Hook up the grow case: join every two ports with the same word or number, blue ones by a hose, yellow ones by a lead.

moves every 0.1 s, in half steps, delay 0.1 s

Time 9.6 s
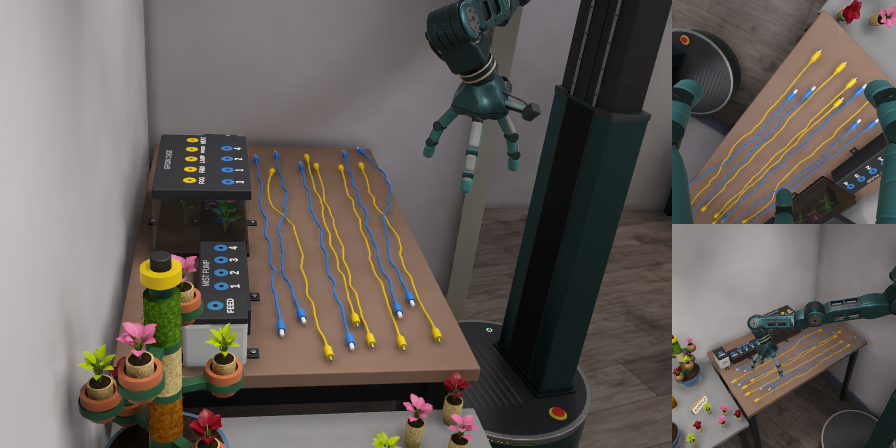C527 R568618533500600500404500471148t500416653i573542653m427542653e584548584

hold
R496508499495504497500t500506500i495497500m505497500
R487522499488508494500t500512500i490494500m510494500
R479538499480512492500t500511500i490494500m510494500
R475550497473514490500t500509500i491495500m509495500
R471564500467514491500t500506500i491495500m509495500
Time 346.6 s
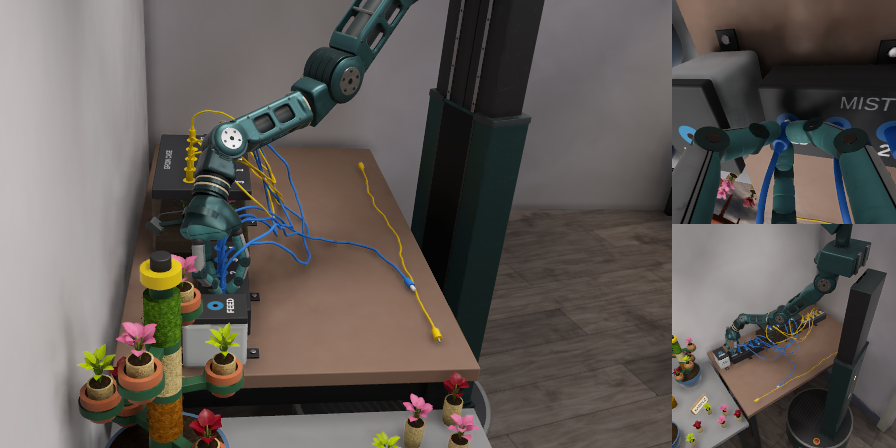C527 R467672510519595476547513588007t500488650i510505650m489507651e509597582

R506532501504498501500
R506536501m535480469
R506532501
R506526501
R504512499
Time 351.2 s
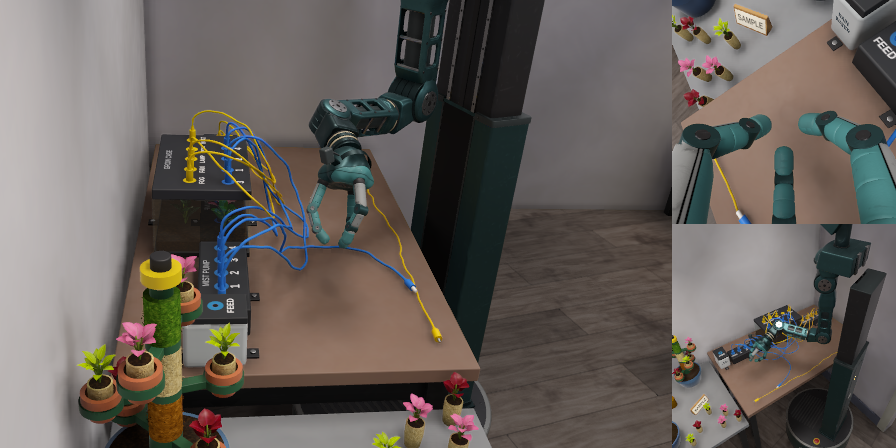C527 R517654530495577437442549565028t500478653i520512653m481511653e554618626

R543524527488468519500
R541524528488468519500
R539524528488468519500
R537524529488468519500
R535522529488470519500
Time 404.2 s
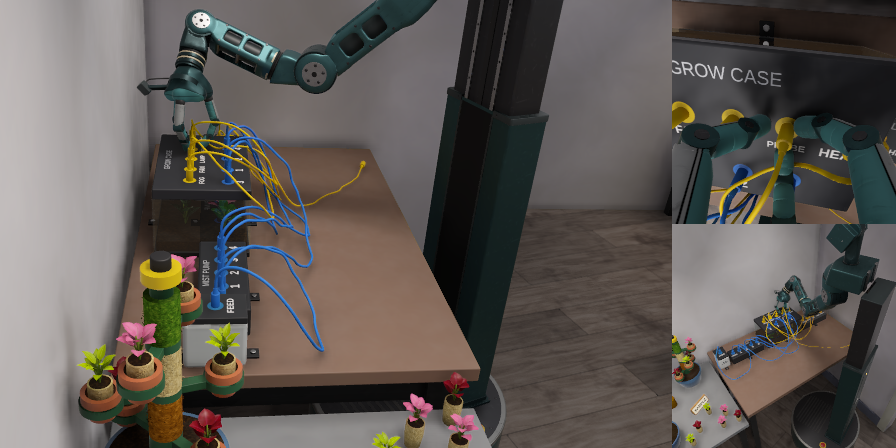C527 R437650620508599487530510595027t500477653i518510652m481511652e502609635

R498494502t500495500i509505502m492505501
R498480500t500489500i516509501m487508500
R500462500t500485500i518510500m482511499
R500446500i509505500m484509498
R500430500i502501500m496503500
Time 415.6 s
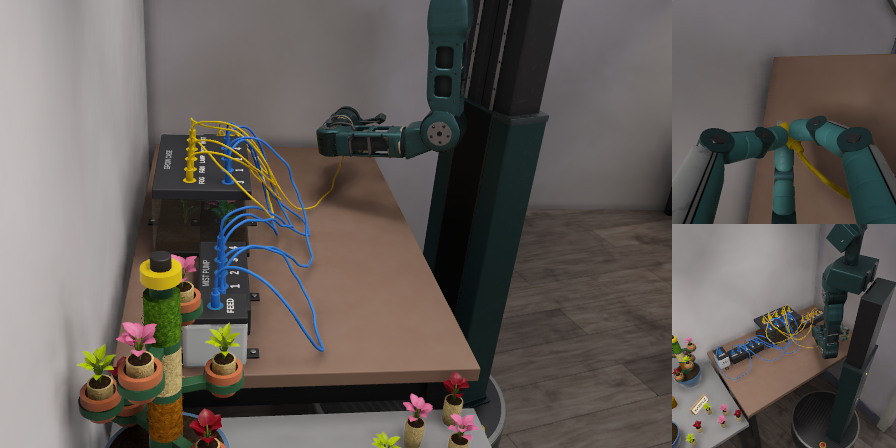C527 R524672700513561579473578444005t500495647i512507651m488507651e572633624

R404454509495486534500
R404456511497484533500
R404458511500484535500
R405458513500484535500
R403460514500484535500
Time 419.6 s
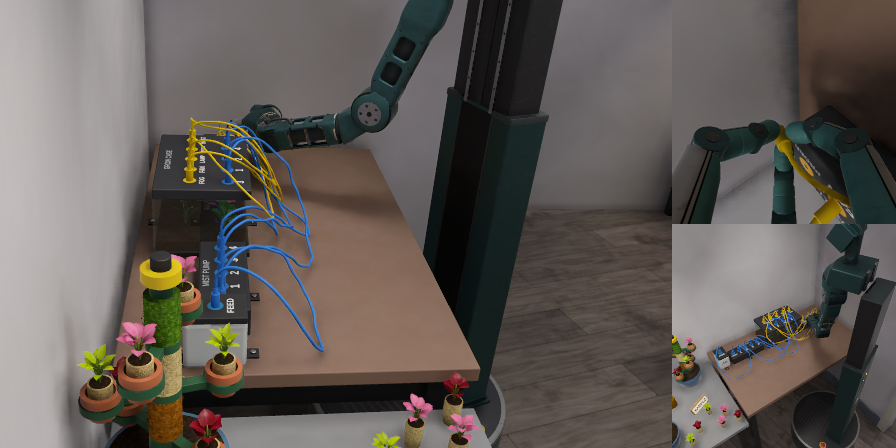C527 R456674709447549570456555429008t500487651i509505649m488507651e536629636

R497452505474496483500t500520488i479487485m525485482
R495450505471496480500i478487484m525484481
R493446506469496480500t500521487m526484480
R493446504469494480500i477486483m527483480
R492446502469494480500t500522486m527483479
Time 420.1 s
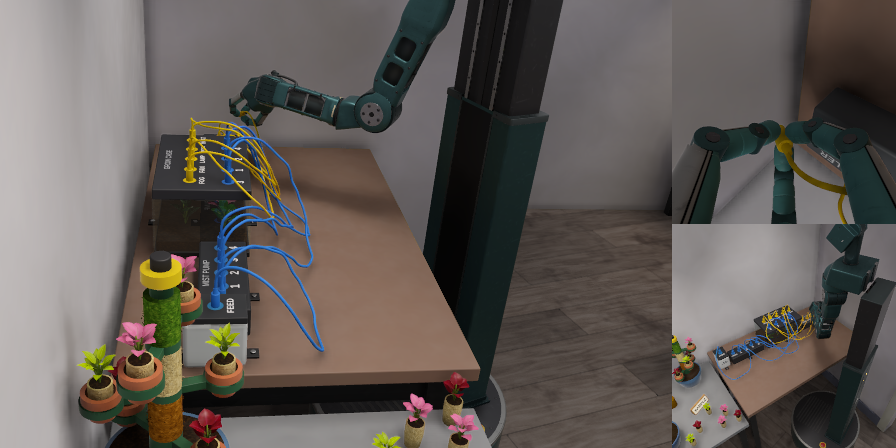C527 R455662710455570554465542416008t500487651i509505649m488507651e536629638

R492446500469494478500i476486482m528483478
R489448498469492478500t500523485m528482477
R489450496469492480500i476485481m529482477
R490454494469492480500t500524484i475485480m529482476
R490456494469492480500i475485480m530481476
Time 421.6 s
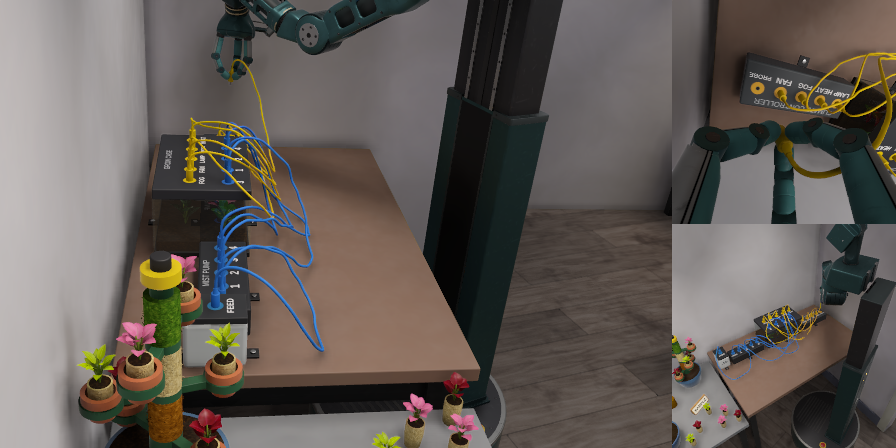C527 R449635703497596472492471405007t500488650i509505649m488507651e501595667

R487502499482494492500i475484480m530480474
R492500500491498496500i475484480m530480474
R498500498i475484480m530480474
Ri475484481m530480475
Ri475484481m530480475
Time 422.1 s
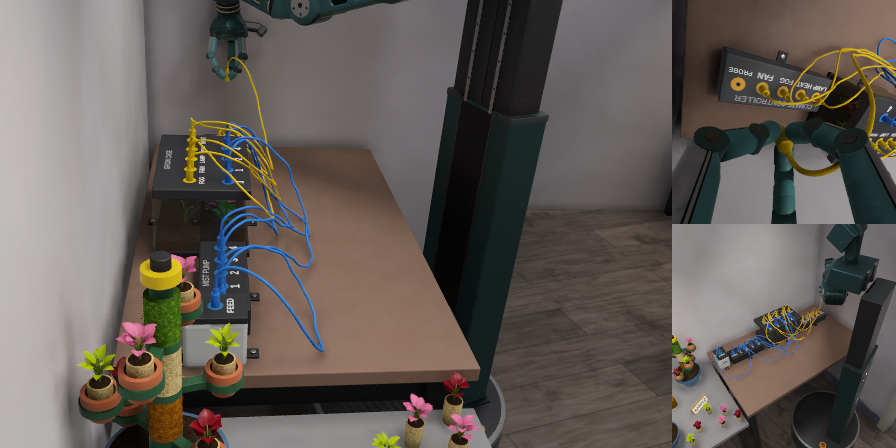C527 R446635702504591458493458409007t500488650i509505649m488507651e496582673

Ri475484481m530480475
Ri475484480m530480474
R496496501504496499500i475484480m530480474
R490488502508488498500i475484480m529479474
R484480502512482499500i475484480m529479474
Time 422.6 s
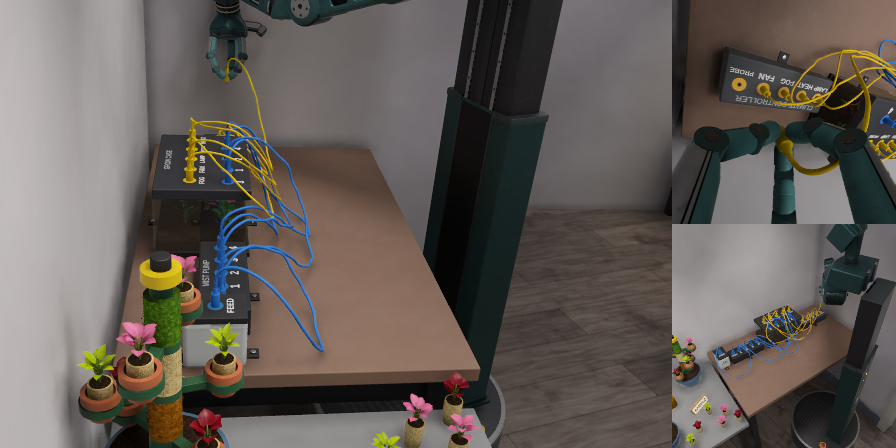C527 R446635702505591460495460409007t500488650i509505649m488507651e496582672

R484478500516480498500i475484480m529479474
R484478500516480496500i476484480m529479474
R484478502516480496500i476484480m529479474
R486482503512484499500i476484480m529479474
R492490502i476484481m529479474
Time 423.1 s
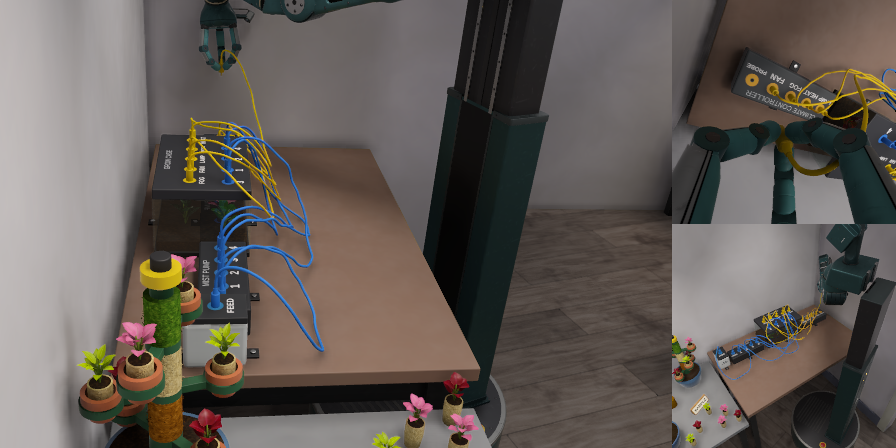C527 R442630703513595472509471405007t500488650i509505649m488507651e493580668

R498498500502498500500t500525482i476484481m529479474
Ri476484481m529479474
Ri476484481m529479474
R500502500i476484481m529479474
R500510498i476484481m529479474e500510500
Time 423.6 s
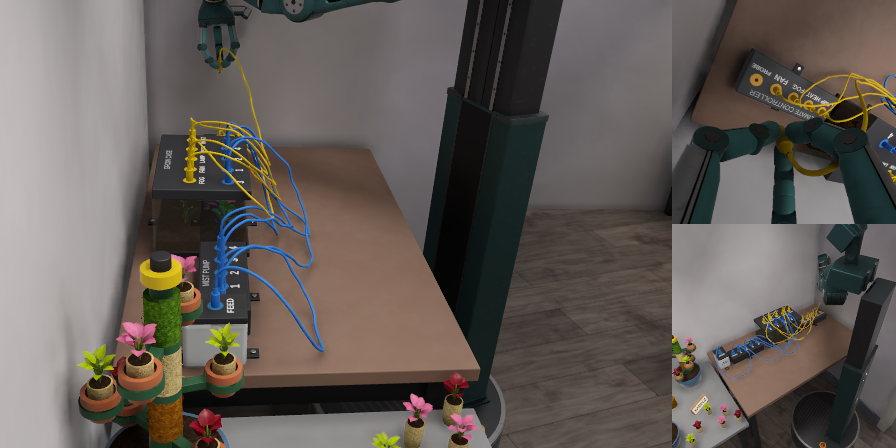C527 R441629703514596476513474404007t500488650i509505649m488507651e492579668

R500522500i476484481m529479474e500524500
R502536500i476484481m529478474e500538500
R500546500i476484481m529478474e500542500
R500552500i476484482m529478474e500544500
R500552500i476484482m529478474e500544500
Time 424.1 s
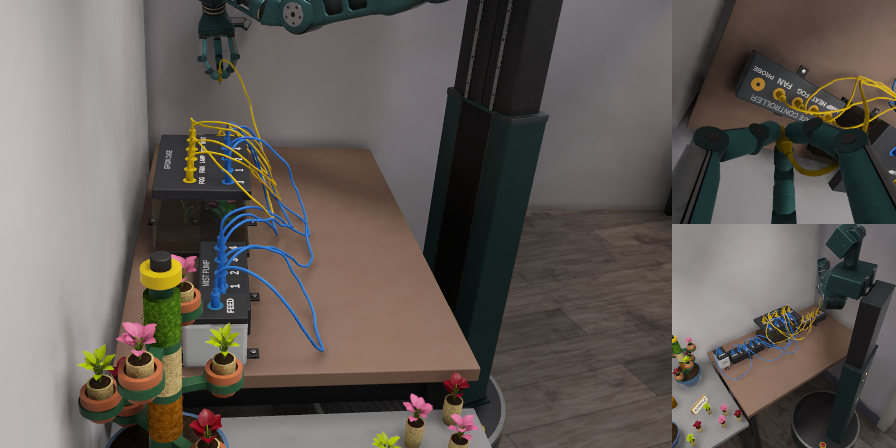C527 R441637703514596475513474404007t500488650i509505649m488507651e492586668

R500542500i476484482m529478474e500542500
R500540500i476484481m529478474e500542500
R500540500i476484482m529478474e500542500
R500542500i476484482m529478474e500542500
R500542500i476484482m529478474e500542500
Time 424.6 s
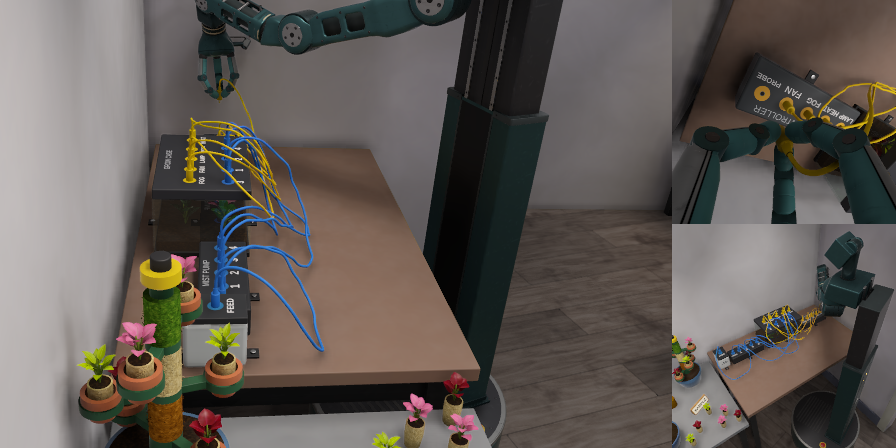C527 R441649703514596476513474404007t500488650i509505650m488507651e492597667

R500540500i476484482m529478474e500542500
R500540498i476484482m529478474e500544500
R500542498i476485482m529478474e500544500
R500542500i477485482m529478474e500544500
R500544500t499526482i477485482m529478474e500544500
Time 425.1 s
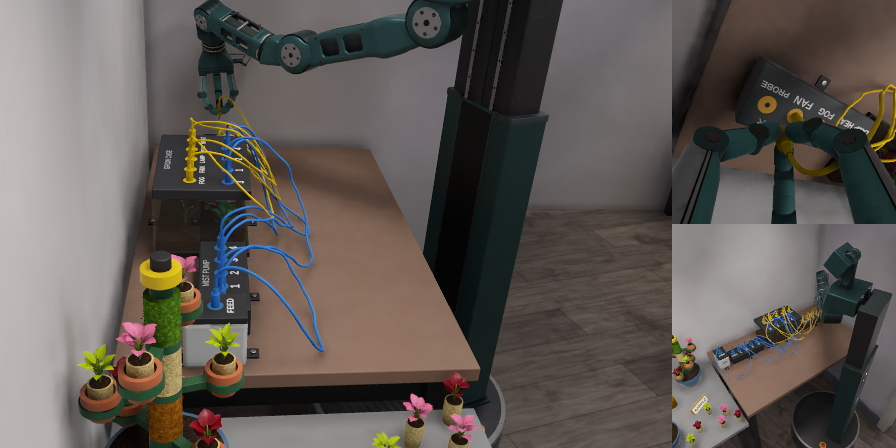C527 R441660703514596476513474404007t500488650i509505650m488507651e492609667

R500542500t499526482i477485482m529478474e500544500
R502536500t499526482i477485482m529478474e500542500
R502522500t499526482i477485482m529478474e500532502
R500508500t499526482i477485482m529478474e498514502
Rt499526482i477485482m529478474
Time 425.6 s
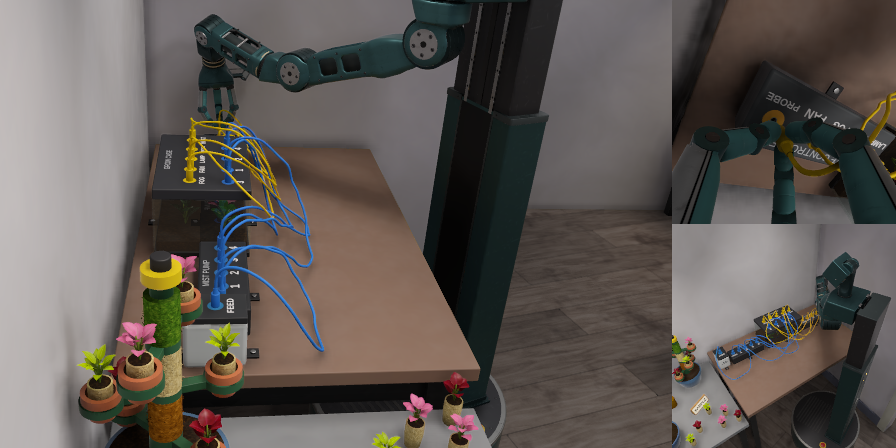C527 R441669703514596476513474404007t500488650i509505650m488507651e492619667

Rt499526482i477485482m529478473
Rt499526482i477485482m529478473
Rt499526482i477485482m529478473
R502504500t499527480i475484480m531477471
R502510502t499529479i474483478m532476469
R503516503i473483478m533476469
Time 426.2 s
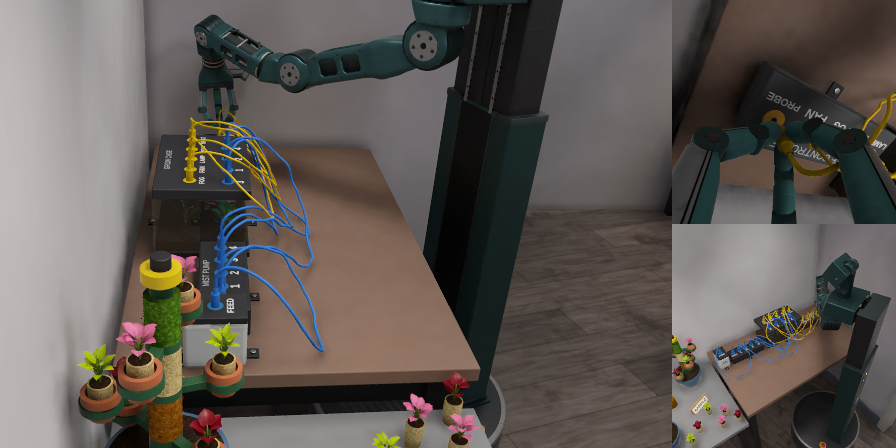C527 R442669703514596476513474404007t500488650i509505650m488507651e492620668

R500514502t499529478i473483478m533476468
R499510496t499529478i473483478m533476468
R497508495t499529478i473483478m533476468
R497508497t499529478i474483478m533476468
R500512498i474483478m533476468
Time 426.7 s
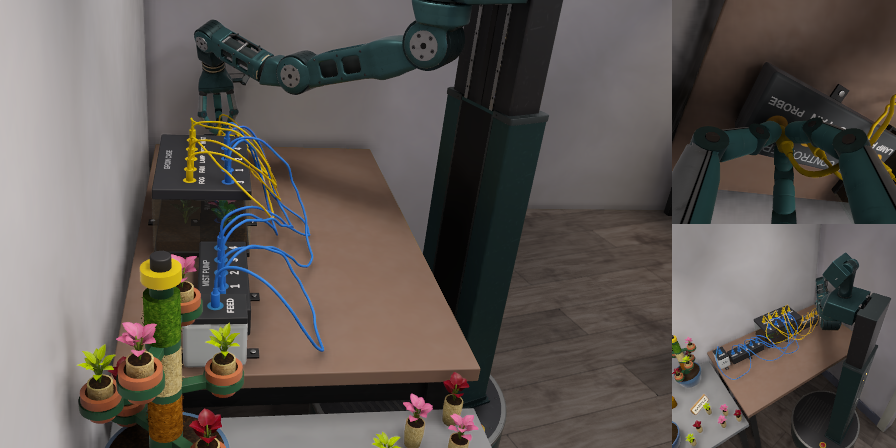C527 R441672703514596476513474404007t500488650i509505650m488507651e492621667

R502518500i474483478m533476468
R502524500500500500500t499529479i474483479m533476468
R502528498500500500500t499528479i474483479m533476468
R503532495t499528480i474483479m533476468
R503536495t500526483i469482471m534480470
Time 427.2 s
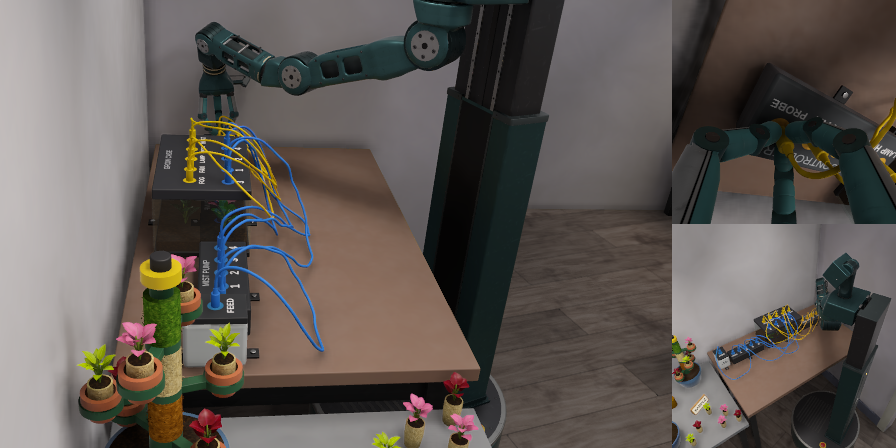C527 R441673703512596476513475404007t500489649i509505649m488507650e493621667

R503534495500500498500
R503526495
R501514496
R500502498
R500500498
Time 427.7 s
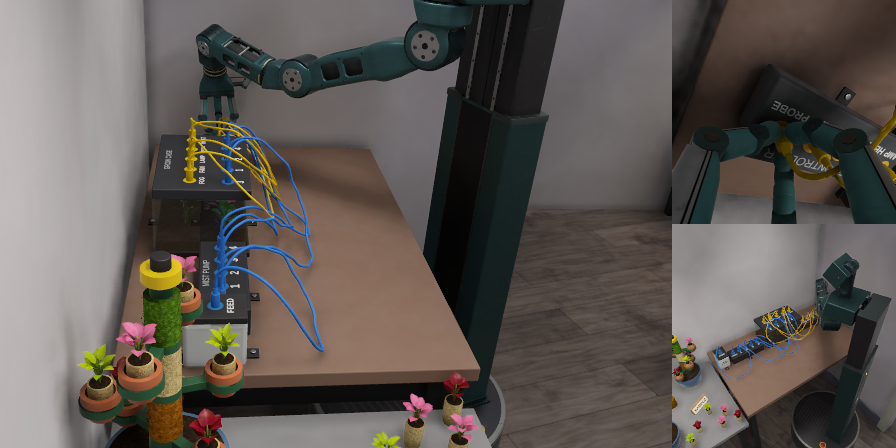C527 R441674703512597477513475404007t500488650i508505649m488507650e493623667

R500500498
hold
hold
R500498498
R500496498
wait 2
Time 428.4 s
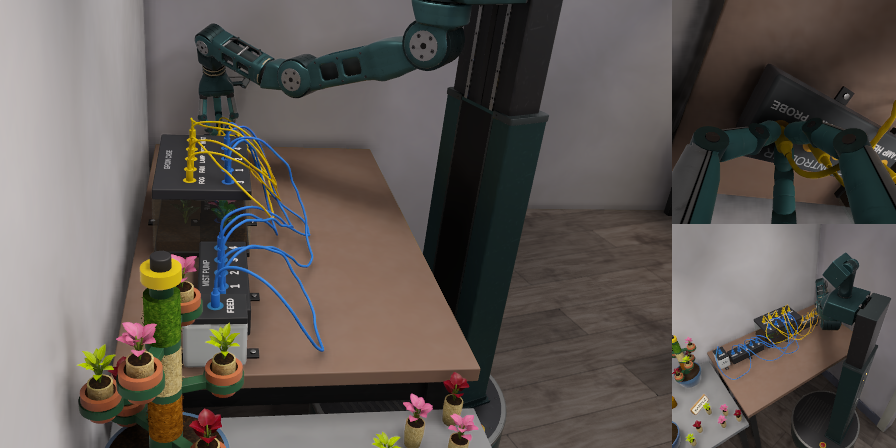C527 R441674703513596476513475404007t500488650i508505649m488507650e493623667

Rt500514492i483490488m519489487
Rt500501500i499500500m501500500
Rt500499500i501500500m499500500
Rt500499500i501500500m499500500
Rt500499499i501500499m499500499
Rt500499499i501501499m499501499
Rt500498499i502501499m498501499
Rm498501500
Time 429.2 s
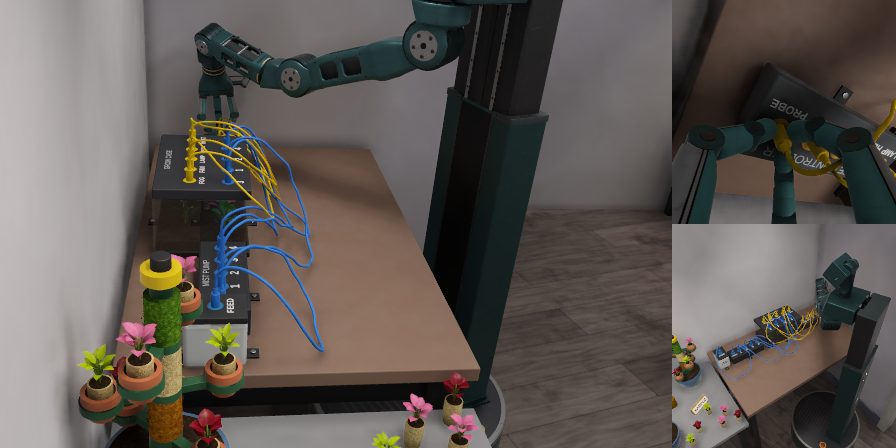C527 R441674703513596476513475404014t500483651i511506649m486508650e493622667

hold
Rt500499501i503502501m498501501
R500492502t500492502i509505503m493504502
R500478500t500486502i515508503m488507502
R500460500t500482501i518510502m484509501
R502446500t500486501i514508501
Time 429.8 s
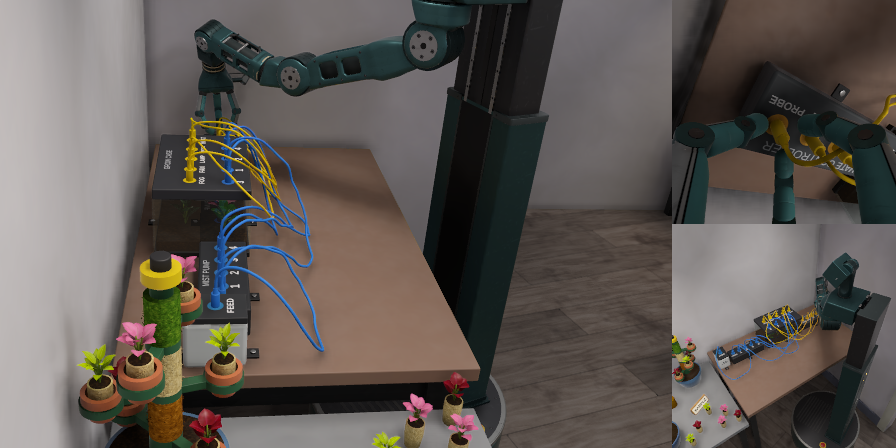C527 R441671703513596476513475404038t500472652i523513652m476514652e493622667

R502432500t500492500
R500420500
R505422497504498499500m498501500
R516440490515494501500
R529458481525490503500
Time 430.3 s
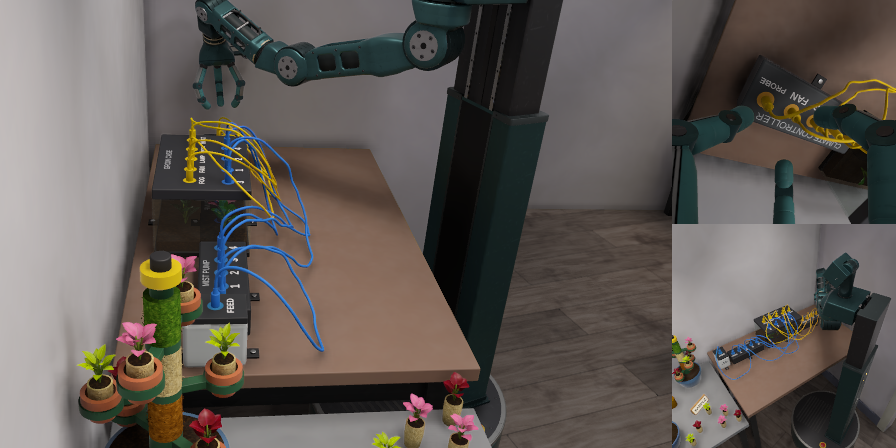C527 R442652703513597479514477404061t500461652i534519652m466519652e491616668

R537466475531488503500
R543466472536490504500
R547468473536492504500
R546470475536494506500
R542472476537498508500
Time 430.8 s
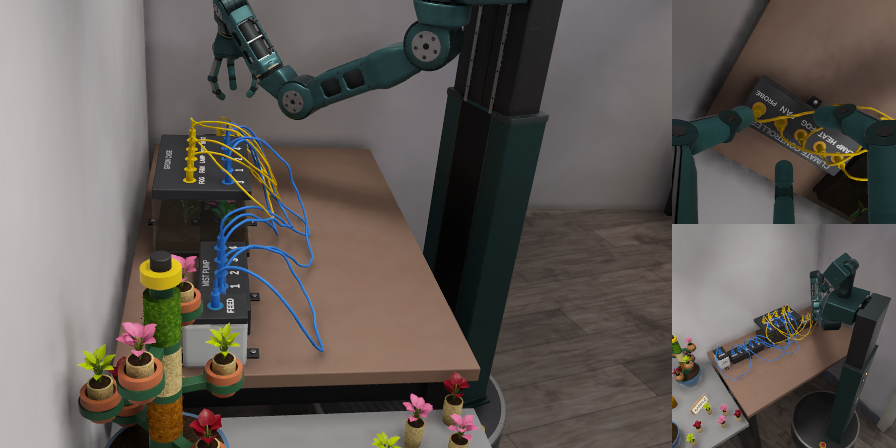C527 R452643698508599509523507403061t500461652i534519652m466520652e494632658

R536478480530500508500
R528484486519502504500
R519490492511502502500
hold
hold
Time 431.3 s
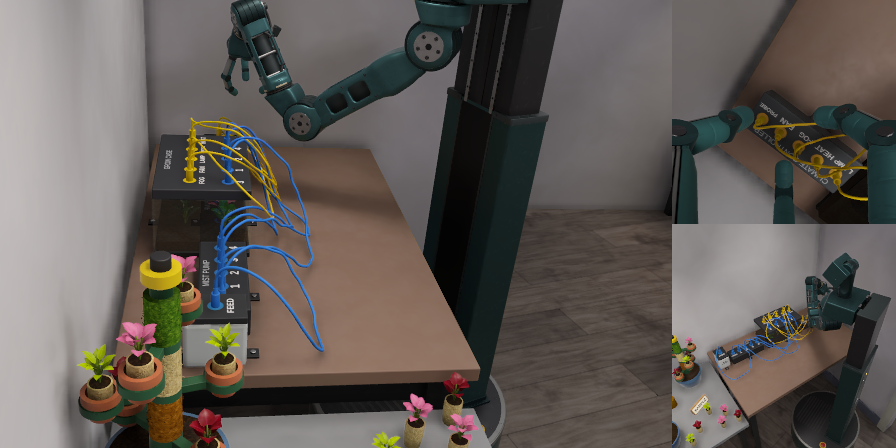C527 R460638694502596529521528406061t500461652i534519652m466520652e498642649

hold
hold
hold
hold
hold
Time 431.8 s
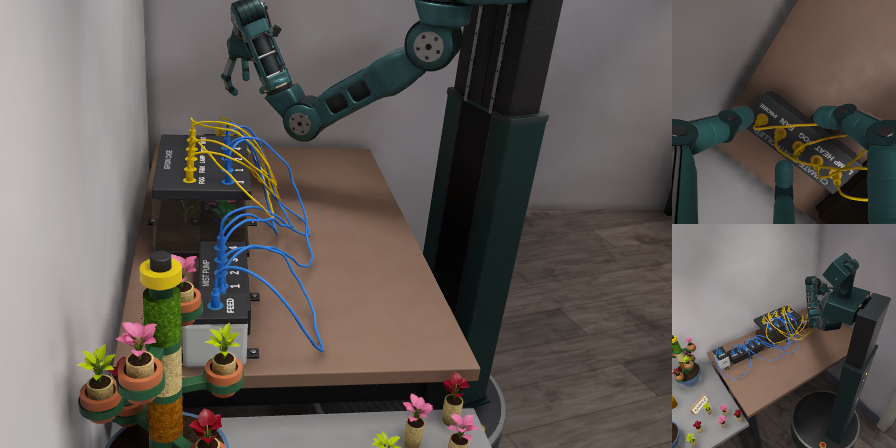C527 R460638694503596529521528406061t500461652i534519652m466520652e498642649

hold
hold
hold
hold
hold
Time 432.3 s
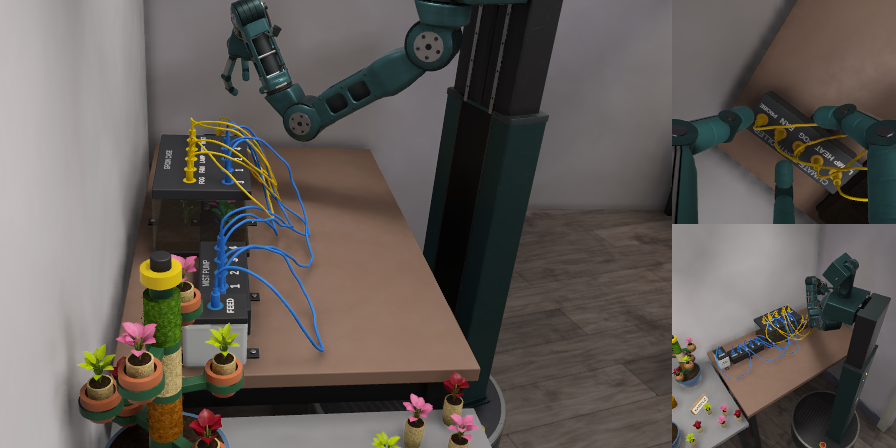C527 R460639694503596529521528406061t500461652i534519652m466520652e498642649

done
